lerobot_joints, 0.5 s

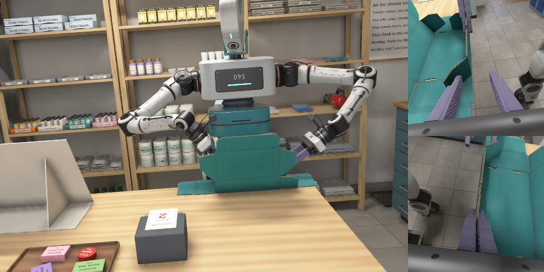R joints 45 50 -56 116 86 -66 143, 394 -75 35, 1 62 -79, 100 -2 0, 3. L joints 83 65 -114 109 146 -38 88, 386 121 37, -1 -83 -56, -100 1 0, 53. Torso joints 403. Base. Camera 1736 -170 497, -97 0 -23, 2 100 -7
{"right_j1.pos": 44.8, "right_j2.pos": 50.4, "right_j3.pos": -56.4, "right_j4.pos": 115.9, "right_j5.pos": 85.7, "right_j6.pos": -66.4, "right_j7.pos": 143.1, "right_grip.pos": 2, "left_j1.pos": 83.5, "left_j2.pos": 65.3, "left_j3.pos": -114.0, "left_j4.pos": 108.6, "left_j5.pos": 145.6, "left_j6.pos": -37.7, "left_j7.pos": 88.4, "left_grip.pos": 42, "t1.pos": 402.9, "forward.pos": 0.0, "left.pos": 0.0, "turn_left.pos": 0.0}

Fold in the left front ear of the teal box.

{"right_j1.pos": 45.0, "right_j2.pos": 50.2, "right_j3.pos": -56.5, "right_j4.pos": 115.5, "right_j5.pos": 86.2, "right_j6.pos": -67.0, "right_j7.pos": 142.4, "right_grip.pos": 0, "left_j1.pos": 83.8, "left_j2.pos": 56.8, "left_j3.pos": -113.8, "left_j4.pos": 108.1, "left_j5.pos": 143.5, "left_j6.pos": -31.2, "left_j7.pos": 95.1, "left_grip.pos": 23, "t1.pos": 402.9, "forward.pos": 0.0, "left.pos": 0.0, "turn_left.pos": 0.0}
